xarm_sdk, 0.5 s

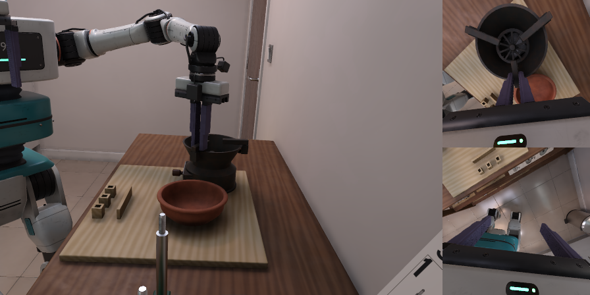R 283 -114 298, 0 0 -100, 0 -100 0, 128. L 582 246 153, 0 0 -100, 100 10 0, 13. Base. Camera 1084 -424 436, -51 79 -32, 83 56 7
right.set_servo_cartesian([282.9, -113.6, 297.8, -179.9, 0.0, 0.0])
right.set_gripper_position(850)
left.set_servo_cartesian([581.7, 246.2, 153.4, 180.0, -0.2, 95.7])
left.set_gripper_position(89)
base.move(0.0, 0.0, 0.0)

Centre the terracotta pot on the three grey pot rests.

right.set_servo_cartesian([282.8, -113.7, 297.8, -179.9, 0.0, 0.0])
left.set_servo_cartesian([581.8, 246.1, 156.3, 180.0, -0.4, 95.6])
left.set_gripper_position(295)
base.move(-0.2, 0.0, 0.0)
